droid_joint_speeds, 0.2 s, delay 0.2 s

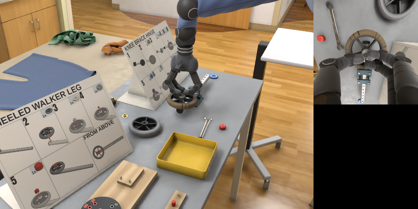R joints 111 39 -114 98 -78 15 134, 799 -261 919, -1 0 -100, 97 23 -1, 3, tips 0 -15 158, 15 13 160, -15 7 159. Torso joints 604. Base. Camera 116 740 1585, 55 -66 -51, -77 -64 1

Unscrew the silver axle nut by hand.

[0.06, -0.05, -0.11, -0.02, 0.08, 0.05, -1.81, 1.00, 0.000, 0.000, 0.000, 0.000, 0.000, 0.000, 0.000, 0.000, 0.000, -0.001, 0.000, 0.000, 0.00]
